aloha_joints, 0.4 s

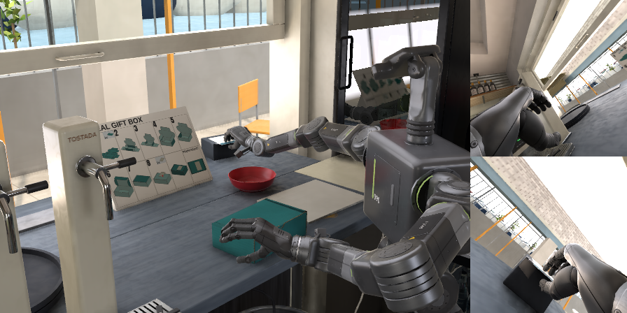R joints 49 81 -85 33 -44 -27 158, 323 -975 77, 32 -76 -56, 34 -46 82, 15, tips 15 31 124, 21 61 125, 4 60 125, -12 60 122, -28 63 109. L joints 93 49 -119 135 -34 -70 114, 464 80 145, 80 -32 -50, -46 19 -87, 53, tips 15 -13 124, 21 -81 125, 4 -81 125, -12 -81 122, -28 -83 109. Torso joints 379. Base. Camera 628 1199 729, -14 -94 -31, -99 16 -2
[1.617, 0.863, -2.075, 2.351, -0.595, -1.228, 1.992, 0.55, 0.015, -0.013, 0.124, 0.021, -0.081, 0.125, 0.004, -0.081, 0.125, -0.012, -0.081, 0.122, -0.028, -0.083, 0.109, 0.861, 1.419, -1.491, 0.574, -0.773, -0.479, 2.750, 0.16, 0.015, 0.031, 0.124, 0.021, 0.061, 0.125, 0.004, 0.060, 0.125, -0.012, 0.060, 0.122, -0.028, 0.063, 0.109, 0.379, 0.000, 0.000, 0.000]

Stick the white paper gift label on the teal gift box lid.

[1.617, 0.862, -2.075, 2.351, -0.595, -1.229, 1.991, 0.55, 0.015, -0.013, 0.124, 0.021, -0.080, 0.125, 0.004, -0.081, 0.125, -0.012, -0.081, 0.122, -0.027, -0.083, 0.109, 0.861, 1.418, -1.491, 0.572, -0.775, -0.478, 2.752, 0.02, 0.015, 0.037, 0.124, 0.021, 0.053, 0.125, 0.004, 0.052, 0.125, -0.012, 0.052, 0.122, -0.028, 0.053, 0.110, 0.379, 0.000, 0.000, 0.000]
